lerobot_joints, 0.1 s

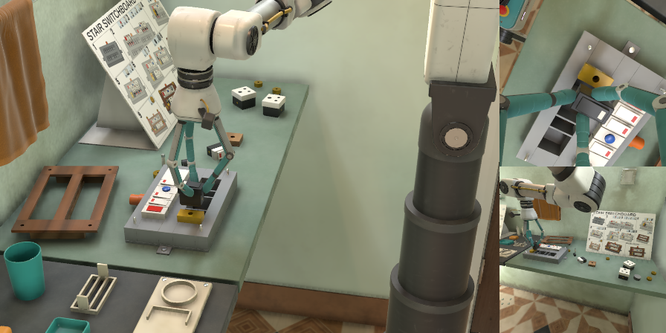R joints 50 32 -81 120 53 -95 83, 430 -37 93, 2 0 -100, 100 1 2, 20, tips 0 -14 198, 15 9 199, -15 9 199. Torso joints 518. Base. Camera 88 1057 779, 19 -85 -49, -98 -21 -1
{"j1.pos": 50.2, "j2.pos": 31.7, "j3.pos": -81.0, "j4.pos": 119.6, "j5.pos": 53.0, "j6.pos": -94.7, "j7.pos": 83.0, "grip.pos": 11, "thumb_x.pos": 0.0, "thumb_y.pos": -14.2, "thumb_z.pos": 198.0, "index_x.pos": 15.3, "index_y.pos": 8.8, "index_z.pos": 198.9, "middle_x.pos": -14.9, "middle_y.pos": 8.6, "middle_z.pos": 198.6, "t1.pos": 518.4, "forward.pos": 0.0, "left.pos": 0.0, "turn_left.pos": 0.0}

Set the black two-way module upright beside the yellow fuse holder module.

{"j1.pos": 50.0, "j2.pos": 31.4, "j3.pos": -81.5, "j4.pos": 119.0, "j5.pos": 52.5, "j6.pos": -94.8, "j7.pos": 83.0, "grip.pos": 3, "thumb_x.pos": 0.0, "thumb_y.pos": -2.3, "thumb_z.pos": 194.1, "index_x.pos": -4.7, "index_y.pos": -1.3, "index_z.pos": 190.9, "middle_x.pos": 5.9, "middle_y.pos": -0.8, "middle_z.pos": 190.5, "t1.pos": 518.4, "forward.pos": 0.0, "left.pos": 0.1, "turn_left.pos": 0.0}
